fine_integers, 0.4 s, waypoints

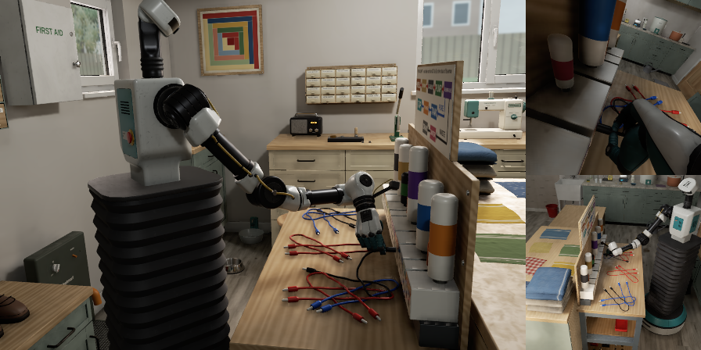R 480 -465 69, 21 -26 -94, -77 -63 0, 0, tips 18 38 105, 19 54 108, 7 45 64, -10 43 57, -22 41 52. Base. Camera -472 -1286 593, 53 82 -22, 83 -55 -4
47976,-46527,6862,26713,-12627,4680,0,1767,3848,10510,1875,5400,10829,677,4463,6406,-1002,4288,5696,-2182,4121,5194,0,0,0

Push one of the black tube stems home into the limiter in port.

47970,-46557,7052,26696,-12635,4735,1595,1740,2505,10760,1683,6865,10742,652,4364,7433,-1002,4088,6196,-2152,3947,5846,-9,2,-1
